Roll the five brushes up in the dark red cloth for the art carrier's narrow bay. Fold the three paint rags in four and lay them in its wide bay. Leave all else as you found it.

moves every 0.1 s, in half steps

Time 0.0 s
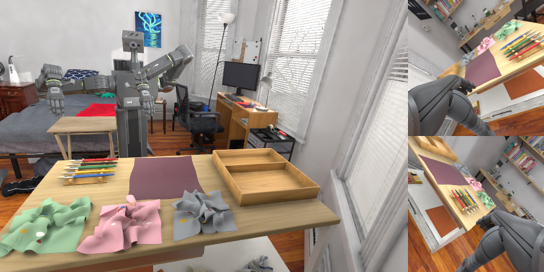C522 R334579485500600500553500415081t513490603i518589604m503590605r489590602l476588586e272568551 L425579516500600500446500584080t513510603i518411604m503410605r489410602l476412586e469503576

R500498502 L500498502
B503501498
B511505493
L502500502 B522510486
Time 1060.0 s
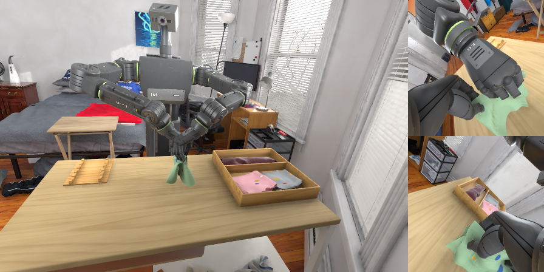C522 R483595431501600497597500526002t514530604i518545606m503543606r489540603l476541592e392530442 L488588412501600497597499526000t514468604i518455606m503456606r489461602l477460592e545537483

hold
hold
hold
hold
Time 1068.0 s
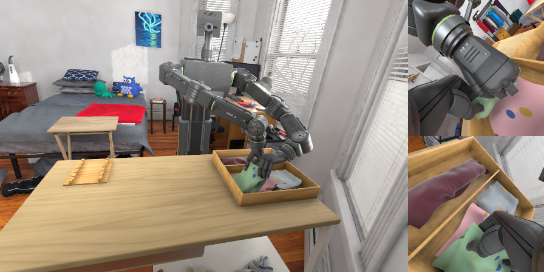C522 R557609435454587484584548523001t514528605i518543606m504541606r489540603l477541592e496539469 L566603418468593480590536524000t514468604i518455606m502457606r489461602l477460592e597555502

hold
L497498505
R496498503
hold
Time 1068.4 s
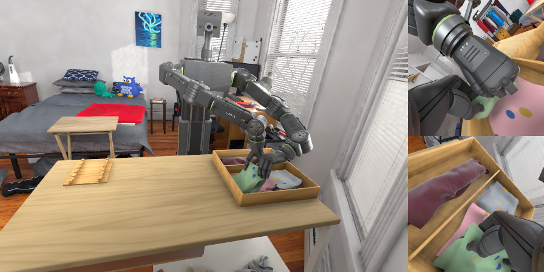C522 R557609435454587484584548523001t514528605i518543606m504541606r489540603l477541592e495539469 L566603418468593480590536524000t514468604i518455606m502457606r489461602l477460592e598555502

hold
hold
R498500502 L498500502
R499504504 L500504502
R501508504498500502500 L503508504
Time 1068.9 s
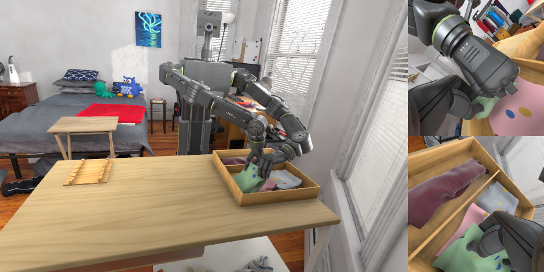C522 R557609435454587484584548523001t514528605i518543606m504541606r489540603l477541592e496539469 L566604418468593480590536524000t514468604i518455606m502457606r489461602l477460592e597555502

R501510504e517522515 L505512505
R501510504e519524517 L505512505
R501510504e515522516 L503508506
Re512514512 L501504504
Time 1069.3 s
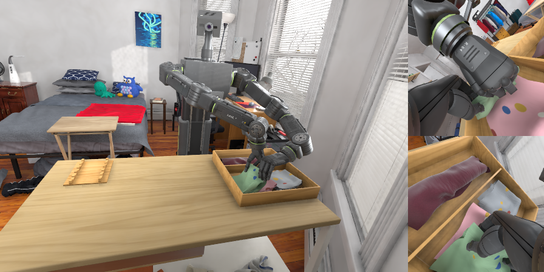C522 R558611435453587484584550523001t514528605i518543606m504541606r489540603l477541592e498542471 L567606418468593480590536524000t514468604i518455606m502457606r489461602l477460592e596556501

hold
hold
hold
hold
R497496505t505540477i497479488m501489493r500500499l499500500
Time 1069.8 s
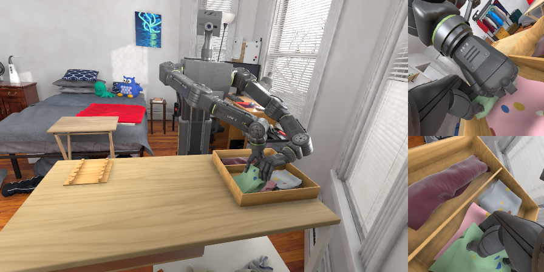C522 R558612435453587483584550523001t514528605i518543606m504541606r489540603l477541592e498543472 L567606418468593480590536524000t514468604i518455606m502457606r489461602l477460592e596556501

R499492504t502522490i499494496m500501497r499509501l498506500
R499490504t499499499i500512501m500510499r499516500l498519501 L498500502
R501488504t499489500i500517500m501514500r500516500l500520500
R503486506t499485501i500517499m501516500r501510499l502515498 L501502504
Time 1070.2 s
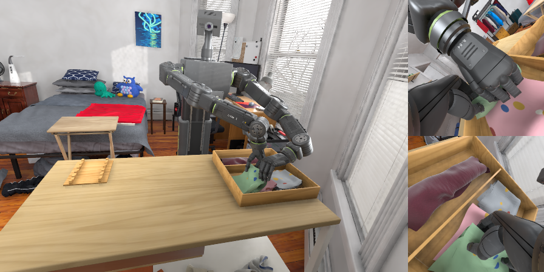C522 R559611435453587483584550523017t513524604i518556606m504553605r489555603l476560593e498542472 L567607418468593480590536524000t513468604i518455606m502457606r489461602l477460592e596556501

R507484505502500498500t500489501i500510499m500511500r501508499l502505498 L501504504
R509482506501500496500t500496500i500503500m500505500l501502499 L503506506
R511482506503500493500i500499500 L503506506
R510482508501500494500t500501500r500501500 L503504506
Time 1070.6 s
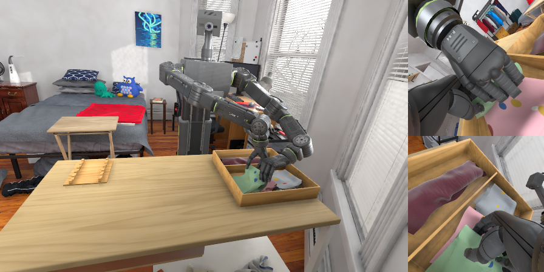C522 R561608436455588484585547523031t513517605i518561605m504561605r489561602l477563591e499541472 L568608418468593480590536524000t513468604i518455606m502457606r489461602l477460592e595556501

R512482508502500491500 L501504504502500500500
R512480508502500491500 L501504504
R514480508502500489500 L501504504
R514480508502500489500 L501504504
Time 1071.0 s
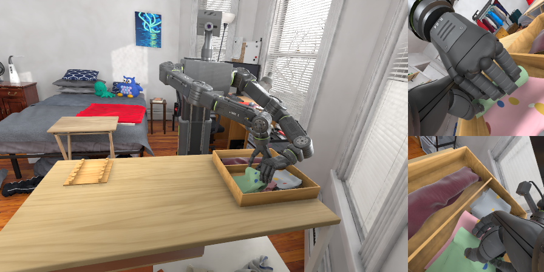C522 R564605437459590485587543524030t513518605i518561605m504561605r489561602l477563591e499540472 L569609419468593481590536524000t513468604i518455606m502457606r489461602l477460592e594556500

R514480508502500489500 L501504506
R516478507504500487500 L501504506
R516476507503500485500 L501504506
R516478507503500485500 L501504504
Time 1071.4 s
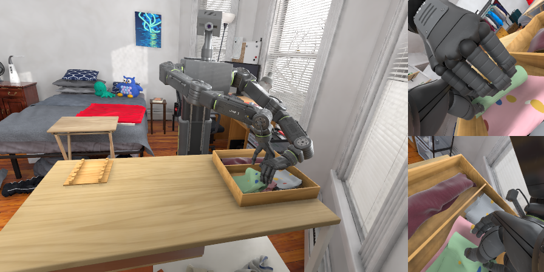C522 R567602438466593487590536524030t513518605i518561605m504561605r489561602l477563591e498539471 L570610419468593481590536524000t513468604i518455606m502457606r489461602l477460592e594557500

R512480508503500485500 L499504504
R507486507
hold
hold
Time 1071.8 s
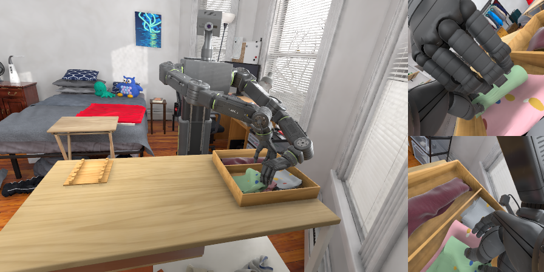C522 R569600438471595488592531525030t513518605i518561605m504561605r489561602l477563591e496539470 L570611419468593481590536524000t513468604i518455606m502457606r489461602l477460592e593557500

hold
Rm500499500r500499500l500499500 Lt505461476
Lt503471485i498517492m502506495r500495501l499495501
R494498503502500498500 L499498504t500494497i500500498m501493499r500490501l498484501
R494498503501500496500 L503498506t499512500i499487499m501486499r499480501l500481500
R495498505 L505498507500500498500t499515500i499483499m501487499r500486500
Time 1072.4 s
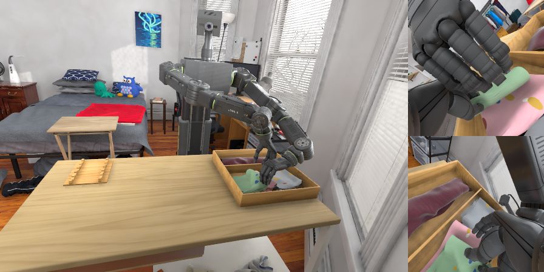C522 R569600438472595489592530525030t513518605i518561605m504560605r489560602l477562591e496539469 L570611419468593481590536524004t514468603i518451605m503450605r489451603l475447593e593557500

R495496505501502494500 L509498506499500496500t499517501i499486499m501489500r501493499l501494499
R495496505 L512498508501500496500t500507500i500495500m500495500r501495499l501496499
R493496503501500494500 L512496508501500494500m500499500
R493496503501500494500 L512496508502500491500t500499500i500502500r500497500
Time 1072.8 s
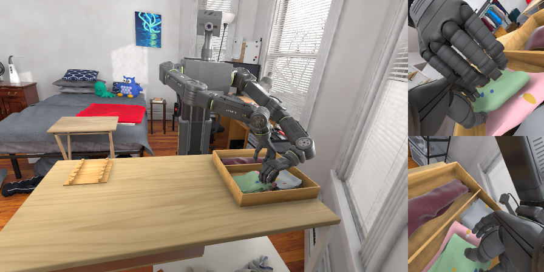C522 R569600439474596489593528525030t513518605i518561605m504560605r489560602l477562591e493539468 L572611420470594481591534524030t513482604i518439605m503440605r489441602l477439592e594557500

R494496503503500493500 L512494508502500491500
R494496503503500493500 L511492506502500491500i500501500
R494496501503500493500 L509488506502500489500
R492496501501500492500 L507484507502500489500
